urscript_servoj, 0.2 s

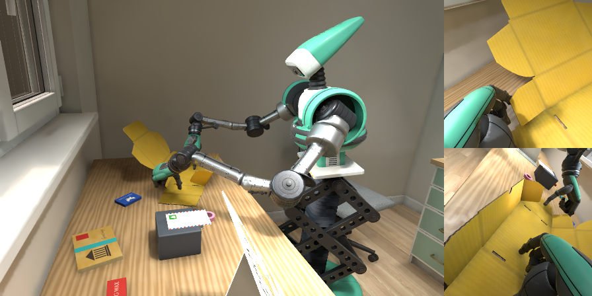R joints 56 28 -37 77 79 -86 -63, 555 -122 16, 0 0 -100, 0 100 0, 58, tips 16 -3 125, 15 96 125, 6 44 74, -10 40 66, -22 39 59. L joints 46 35 -30 86 59 -59 16, 629 163 34, -3 -41 -91, -98 19 -5, 57, tips 15 2 124, 14 -97 126, 6 -44 74, -9 -41 66, -21 -39 59. Torso joints 197. Base. Camera 408 1104 495, 2 -95 -31, -100 -3 5
servoj([0.9739, 0.4909, -0.6467, 1.3358, 1.3713, -1.4979, -1.0997]) # right
rq_move(102) # right
set_thumb([0.016, -0.003, 0.125]) # right
set_index([0.015, 0.096, 0.125]) # right
set_middle([0.006, 0.044, 0.074]) # right
set_ring([-0.010, 0.040, 0.066]) # right
set_little([-0.022, 0.039, 0.059]) # right
servoj([0.8072, 0.6095, -0.5170, 1.4964, 1.0255, -1.0345, 0.2856]) # left
rq_move(104) # left
set_thumb([0.015, 0.002, 0.124]) # left
set_index([0.014, -0.097, 0.126]) # left
set_middle([0.006, -0.044, 0.074]) # left
set_ring([-0.009, -0.041, 0.066]) # left
set_little([-0.021, -0.039, 0.059]) # left
set_torso([0.197])
set_base([0.000, 0.000, 0.0000])

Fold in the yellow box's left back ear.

servoj([0.9679, 0.4839, -0.6538, 1.3076, 1.3684, -1.4914, -1.1272]) # right
rq_move(110) # right
set_thumb([0.011, 0.000, 0.125]) # right
set_index([0.016, 0.096, 0.126]) # right
set_middle([0.006, 0.044, 0.073]) # right
servoj([0.7447, 0.6578, -0.5031, 1.6648, 0.9865, -1.0691, 0.3979]) # left
set_index([0.015, -0.096, 0.126]) # left
set_middle([0.006, -0.043, 0.074]) # left
set_ring([-0.009, -0.041, 0.067]) # left
set_little([-0.022, -0.039, 0.060]) # left
set_base([0.000, 0.000, -0.0004])
